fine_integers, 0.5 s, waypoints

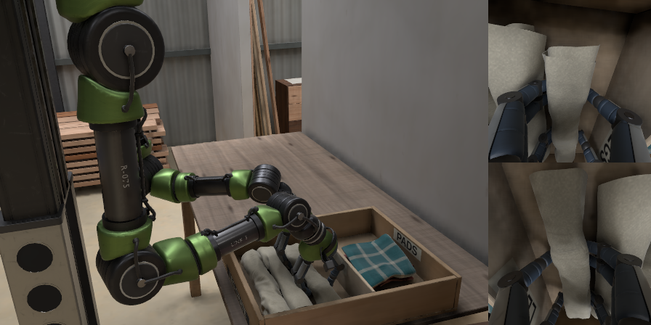R 469 -109 32, 5 10 -99, -100 1 -5, 43, tips 0 -31 146, 12 30 147, -12 29 147. L 467 4 31, 5 -10 -99, 100 -2 5, 43, tips 0 30 145, 12 -29 147, -12 -30 147. Base. Camera 90 -941 685, 23 91 -35, 96 -26 -4
46864,-10862,3204,-21404,21470,547,4308,0,-3066,14575,1151,2957,14662,-1151,2946,14683,46718,419,3144,21668,21249,-522,4286,0,3050,14532,1151,-2932,14652,-1152,-2959,14670,0,0,0

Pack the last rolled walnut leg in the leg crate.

46859,-10803,8522,-21406,21475,550,4312,0,-3014,14568,1152,2977,14656,-1152,2958,14677,46724,407,8534,21666,21252,-526,4324,0,3033,14526,1151,-2921,14644,-1151,-2972,14663,0,-9,0
